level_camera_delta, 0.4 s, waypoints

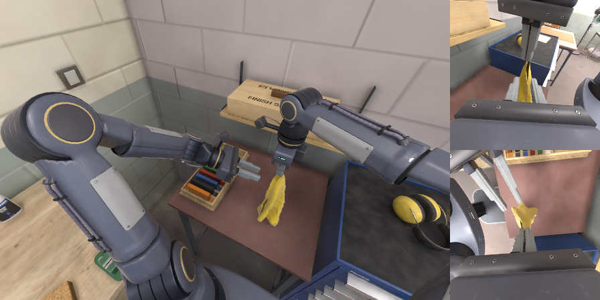R 167 442 357, 0 100 0, 48 0 87, 2. L 97 468 367, 92 37 -14, -14 -4 -99, 24. Base. Camera 776, 0 70 71, 100 0 0

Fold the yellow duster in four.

R500500500500500500499 L531516491484494502500 B500500500
